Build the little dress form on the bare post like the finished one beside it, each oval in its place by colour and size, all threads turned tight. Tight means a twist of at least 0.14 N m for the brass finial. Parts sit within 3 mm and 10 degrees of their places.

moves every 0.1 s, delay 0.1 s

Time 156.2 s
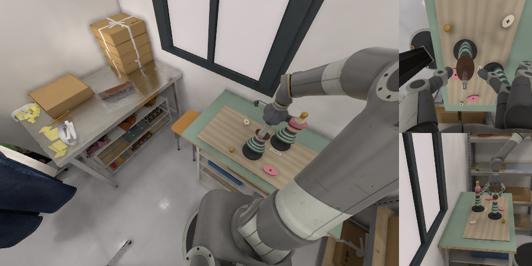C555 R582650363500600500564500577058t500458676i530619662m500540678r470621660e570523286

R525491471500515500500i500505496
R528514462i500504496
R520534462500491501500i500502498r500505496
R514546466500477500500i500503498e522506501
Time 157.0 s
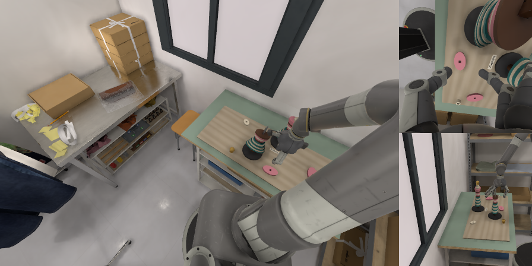C555 R600673338499600500546500589061t500457676i530625656m500541678r470625656e578524281

R503545485500500499500
R496535489500503499500
R496524495500503499500
R498514498
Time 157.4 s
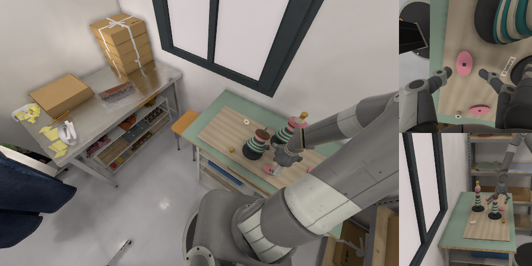C555 R601692332499600500545501589061t500457676i530625657m500541678r470625656e589533290

hold
hold
hold
hold
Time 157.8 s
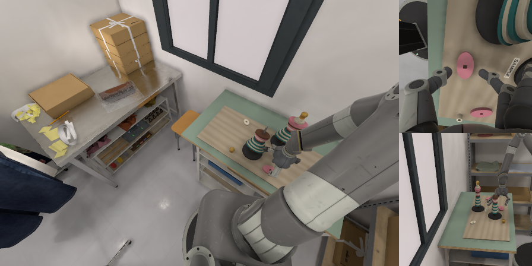C555 R601694332500600500546500589061t500457676i530625657m500541678r470625656e590534294

R500508501
R500515501501500500500
R501519501
R501519500t500504500m500496500
